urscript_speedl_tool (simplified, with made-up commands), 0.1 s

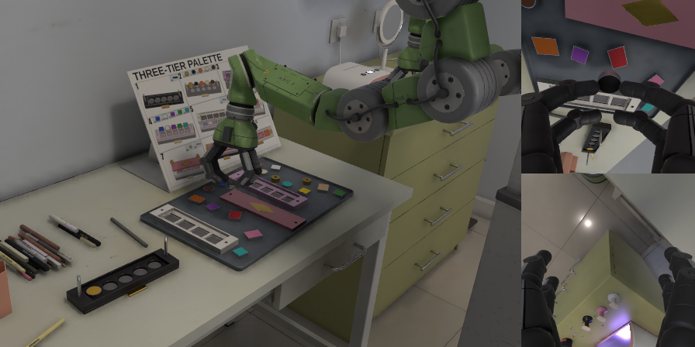R 425 511 1522, 0 100 0, -100 0 -2, 126, tips 18 -74 147, 18 74 147, -18 74 147, -18 -74 147. L -34 608 1168, -11 97 -22, 89 0 -45, 20, tips 18 19 130, 18 -17 131, -18 -15 130, -18 14 129. Base. Camera 695, 3 44 90, 100 -6 0

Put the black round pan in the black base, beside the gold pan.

right: speedl(in_tool([0.001, 0.003, 0.000, 0.00, 0.00, 0.00]), a=5)
right: rq_move(0)
right: set_thumb([0.000, 0.000, 0.000])
right: set_index([0.000, 0.000, 0.000])
right: set_middle([0.000, 0.000, 0.000])
right: set_ring([0.000, 0.000, 0.000])
left: speedl(in_tool([-0.226, -0.033, 0.044, 0.08, 0.02, 0.13]), a=5)
left: rq_move(245)
left: set_thumb([0.000, 0.000, 0.000])
left: set_index([0.000, 0.000, 0.000])
left: set_middle([0.000, 0.000, 0.000])
left: set_ring([0.000, 0.000, 0.000])
set_base([0.000, 0.000, 0.00])
